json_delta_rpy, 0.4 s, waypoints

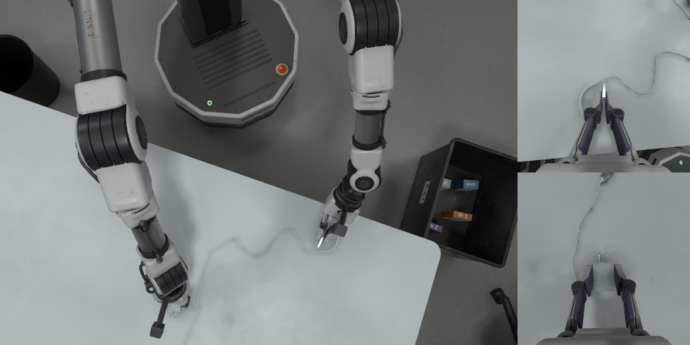R 747 -457 27, 35 -25 -90, -59 -80 0, 33. L 758 -57 26, 43 -53 -73, -77 -63 0, 5. Camera 663 -208 1108, -11 7 -99, 44 90 1

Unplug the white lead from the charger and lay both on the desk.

{"right": {"position": {"x": -0.2, "y": -1.1, "z": -5.7}, "rotation": {"roll": 0.0, "pitch": -0.1, "yaw": 0.0}, "grip": 0.00}, "left": {"position": {"x": 0.8, "y": 0.8, "z": -5.6}, "rotation": {"roll": -0.1, "pitch": -0.4, "yaw": 0.0}, "grip": 0.00}}
